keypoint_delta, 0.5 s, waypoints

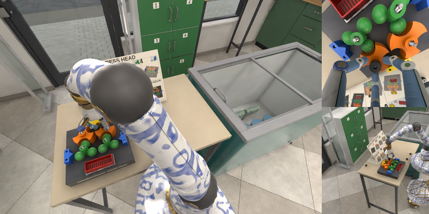R -267 576 362, 0 100 1, -74 0 67, 40, tips 0 -28 146, 24 14 146, -25 14 147. Base. Head -21 51. Camera 692, 0 78 63, 100 0 0

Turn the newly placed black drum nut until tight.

R500501500514499571488500430i499500500m500500500 B500500500
